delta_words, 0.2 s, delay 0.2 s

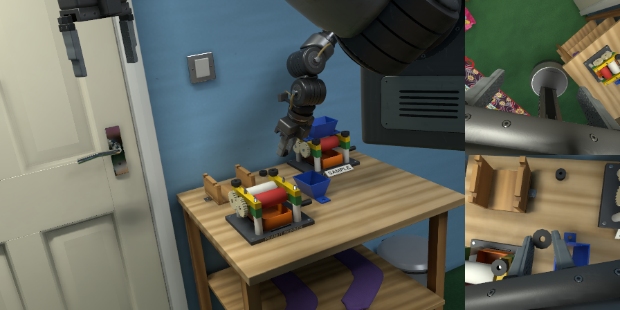R 101 462 1268, -33 88 35, 73 0 69, 28. L -229 93 791, 0 100 0, 53 0 85, 110. Base. Camera 611, -4 34 94, 99 12 0

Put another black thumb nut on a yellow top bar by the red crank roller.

R right 3 up 12 near 87 ccw 18 close 9 L right 0 B500500500
